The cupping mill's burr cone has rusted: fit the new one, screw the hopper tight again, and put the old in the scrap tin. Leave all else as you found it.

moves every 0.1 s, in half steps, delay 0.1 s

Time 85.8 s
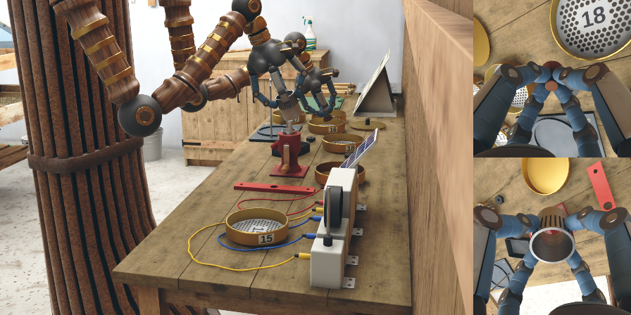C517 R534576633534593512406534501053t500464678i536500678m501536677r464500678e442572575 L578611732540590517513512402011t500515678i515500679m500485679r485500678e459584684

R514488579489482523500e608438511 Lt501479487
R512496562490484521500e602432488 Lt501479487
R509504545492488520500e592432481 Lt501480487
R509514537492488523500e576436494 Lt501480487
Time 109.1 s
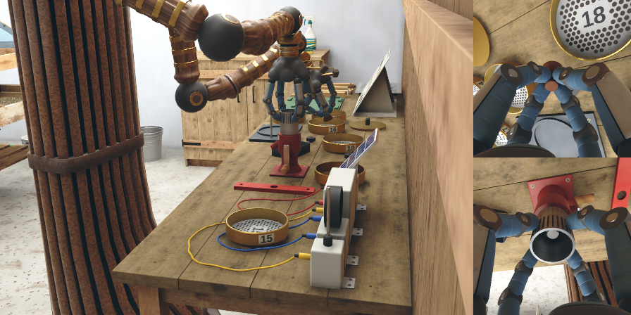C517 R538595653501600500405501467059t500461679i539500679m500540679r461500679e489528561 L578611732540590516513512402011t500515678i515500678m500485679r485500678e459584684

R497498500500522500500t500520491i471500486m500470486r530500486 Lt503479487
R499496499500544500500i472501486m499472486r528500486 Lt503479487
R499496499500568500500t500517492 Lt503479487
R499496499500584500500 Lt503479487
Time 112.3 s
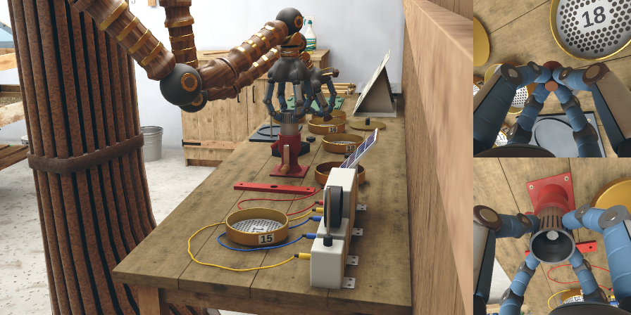C517 R538596653499600500528500404052t500465677i535496677m504536677r464504677e461559592 L578611733540590516513512402011t500515678i515500678m500485679r485500678e459584684

Ri474512487m490475487r528490486 Lt503479487
Lt503479486
R500494500501512499500 Lt503479486
R500496500501528499500i474511487m489475488r528489486 Lt503479486
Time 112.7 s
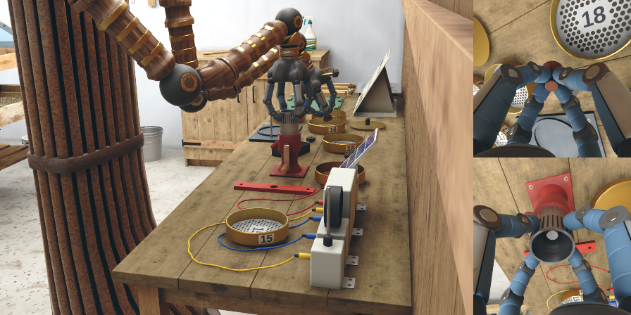C517 R538596653500600500528500404052t500464677i535498677m504536677r464503677e460560592 L578611733540590516513512402011t500515678i515500678m500484679r485500678e459584684

R500496500499530499500 Lt503479487i469503479
R500496500499518499500i474511487m488475488r528486486 Lt503479487
Lt503479487
R499496499i474513487r528484485 Lt503479487
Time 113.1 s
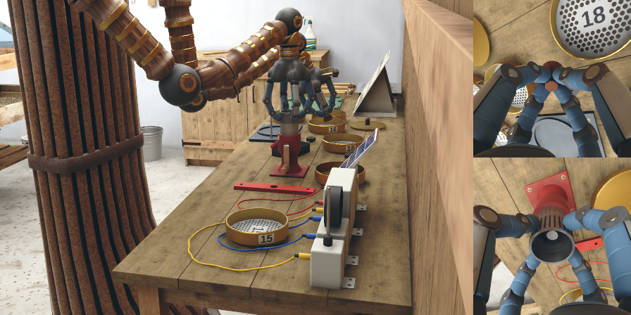C517 R538596653500600500516500401052t500464677i535498677m504535677r464504677e460560593 L578611733540590516513512402011t500515678i515500678m500484679r485500678e459584684

Lt503479487
Rt500509497i486504495m496487495r515495494 Lt503479487
Rt500501500i499500500m500499500r500501500 Lt503479487
Rt500499500i501500500m500501500r499500500 Lt503479487
Rt500499500i501501500m499502500r499500500 Lt503479487
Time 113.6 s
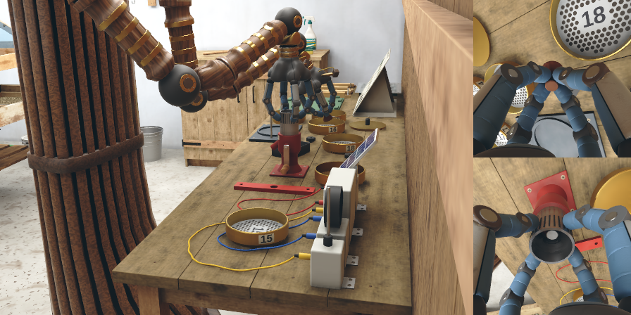C517 R538595653500600500515500401054t500463678i536496678m505536678r463505678e460560593 L578611733540590516513512402011t500515678i515500678m500485679r485500678e459584684

Rt500499499i502501499m499502499r499499499 Lt503479487
Rt500498499i503501499m499503499r498499499 Lt503479487
Rt500492500i508501501m498508501r491497500 Lt503479487
Rt500491501i508502502m497508502r490496501 Lt503479487
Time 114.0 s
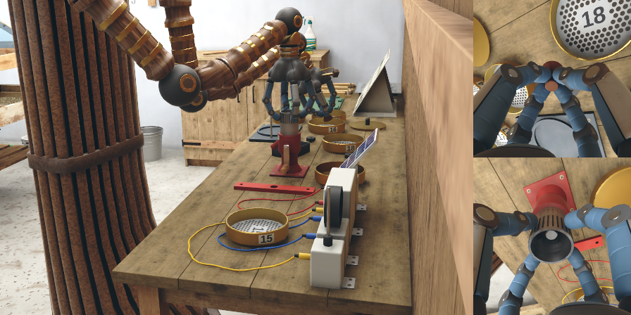C517 R538595653501600500513500401060t500460677i539498677m504539677r460505677e460560593 L578611732540590516513512402011t500515678i515500678m500485679r485500678e459584684

Rt500494501i507502501r493497501 Lt503479487
Ri504502501m498504501r497498501 Lt503479487
R497488500e518488484 L491496494t503479487
R499470501e539474460 L480494486499498501500t503479487
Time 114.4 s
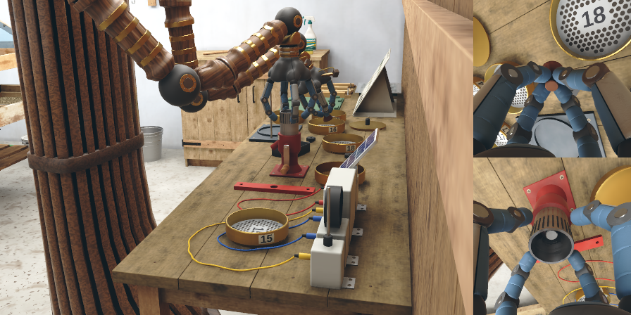C517 R538594654501600500513500401075t500453678i547500679m500547679r452501679e461559592 L578611732540590516513512402011t500515678i515500678m500485679r485500678e458584684

R496450493503500497500i501500500e552466439 L465490470496494501500t503479486
R490432484504500493500e549466422 L448486456493492501500t503479487
R482426468507500487500e529478416 L436484448492492503500t503479487i470503479m503529481
R466446441510500479500e480516415 L429486444490490504500t503479487e442496507
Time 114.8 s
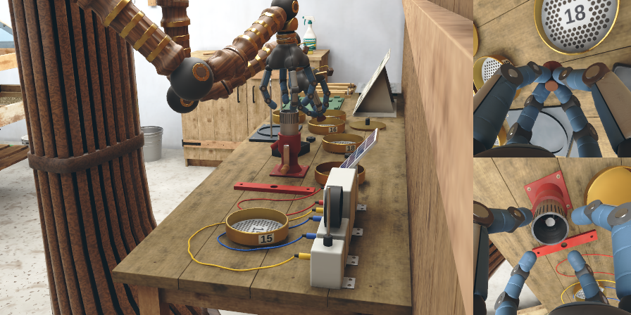C517 R537581650508600502513501401075t500453678i548500679m500547679r452501679e469554576 L567609723538591514518508402011t500515678i515500678m500485679r485500678e448584683

R455466421510500473500e433552422 L428488439490490504500t503479487
R449480412510500473500e409566435 L428492439489490506500t503479486
R450488411508500475500e395564447 L428498442490490507500t503479486
R454494415506500477500e392558464 L439516451490492507500t503479486
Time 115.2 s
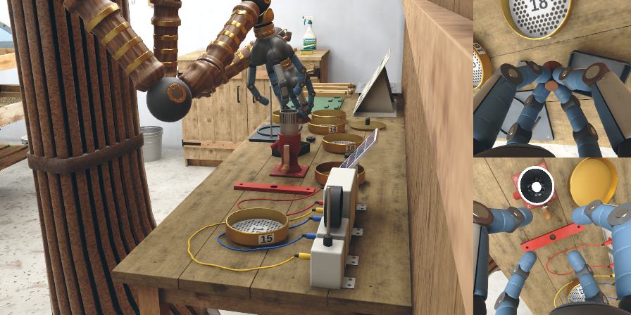C517 R529576634526596510514506401075t500453678i548500679m500547679r452500679e456563563 L554607711535593511525502403011t500515678i515500678m500485679r485500678e437583684

R457496421503500480500e394552482 L452538461492494506500t503479487
R462498431501500484500e401544497 L466546472494496506500t503479487
R472498446500502489500e419532507 L483540486497496503500t503479487
R480500463499502493500e446520511 L494530494t503479487
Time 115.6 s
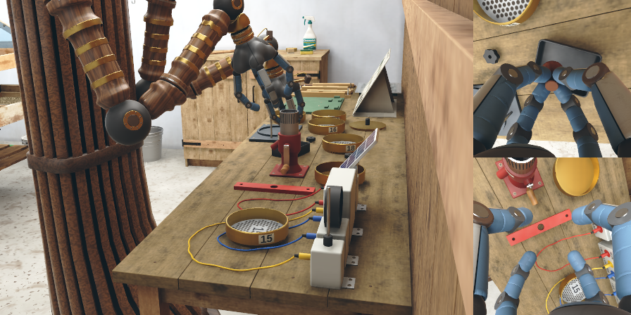C517 R521575617541590513515508401075t500453678i548500679m500547679r452501679e428577559 L544616703530595508530498405011t500515678i515500678m500485679r485500678e424580685

Re477508506 L497514500t503479486
R496500496500500500500 Lt503479486
Lt503479486
Lt503479487m502529481
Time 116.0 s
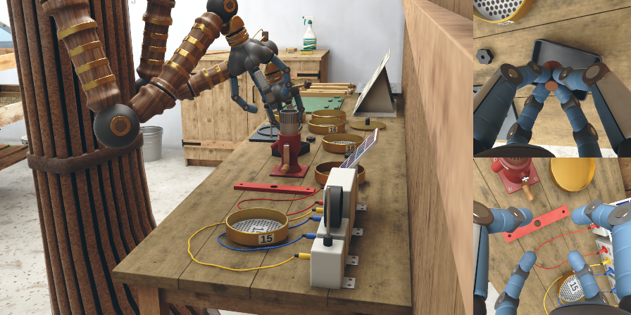C517 R520575615542590513515508401075t500453678i548500679m500547679r452500679e424578561 L544619703530595508530498405011t500515678i515500678m500485679r485500678e424580685

Lt503479487
Lt503479487e501502510
Lt503479487e501500518
Lt503479487
Lt503479487e500498517
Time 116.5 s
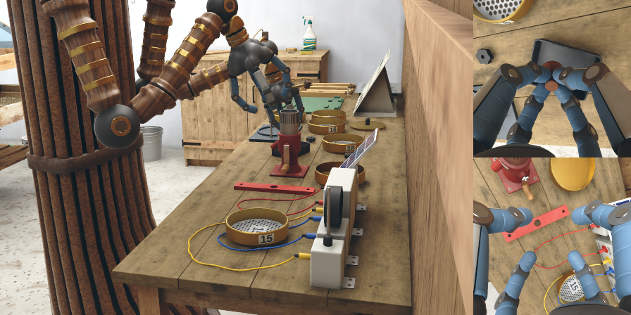C517 R520575615542590513514508401075t500453678i548500679m500547679r452500679e424578560 L544618704530595508530498405011t500515678i515500678m500485679r485500678e423580687

L497500497t503479487
L500514494t503479487e499498513
L503530494t503479487
L501542496t503479487
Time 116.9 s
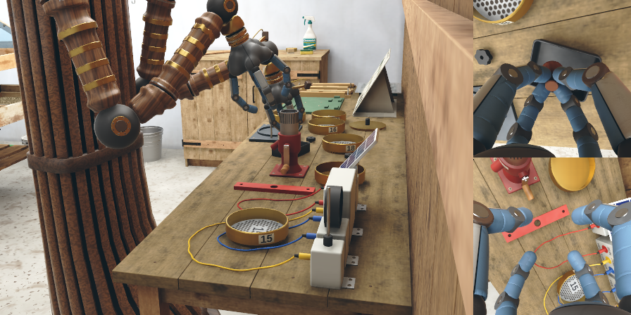C517 R520575615542590513514508401075t500453678i548500679m500547679r452500679e424578560 L544621703530595508530498405011t500515678i515500678m500485679r485500678e423579690

L500548497t503479487
L497538497t503479487
L496524499t503479487
L496510499t503479487
